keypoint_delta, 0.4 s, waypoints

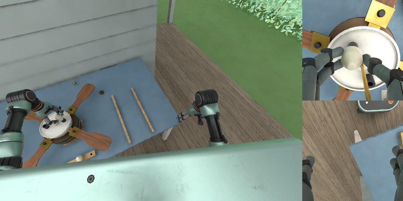R 238 670 265, 0 100 0, -99 0 -10, 126, tips 0 -75 146, 12 74 147, -12 74 147. L -576 689 277, 0 100 1, -5 1 -100, 27, tips 0 23 145, 12 -22 147, -12 -21 146. Base. Camera 916, 0 87 50, 100 0 0

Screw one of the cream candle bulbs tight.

R501500500499499500499499500t500500500i500500500m500500500 L501500500499501484500500514t500509500i500492500m500491500 B500500501
